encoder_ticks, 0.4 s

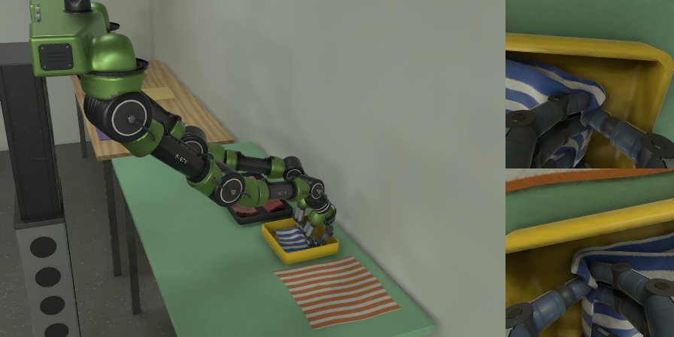R joints -16 41 37 -9 -43 -153, 717 -26 23, -7 12 -99, -100 5 7, 0, tips 0 -7 142, 12 8 144, -12 9 144. L joints -13 39 41 -4 -42 -161, 728 54 27, -3 -13 -99, 100 0 -4, 0, tips 0 5 143, 12 -9 145, -12 -7 146. Torso joints 722. Base. Camera -41 -1378 1014, 33 84 -43, 94 -35 3
1861,2516,2473,1945,1561,306,0,0,-7,142,12,8,144,-12,9,144,1895,2495,2513,1997,1574,213,0,0,5,143,12,-9,145,-12,-7,146,722,0,0,2048

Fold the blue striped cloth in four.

1860,2511,2478,1945,1559,306,0,0,1,139,12,0,141,-12,1,142,1896,2496,2511,1997,1576,213,0,0,-5,138,12,-1,142,-12,2,141,722,0,0,2048
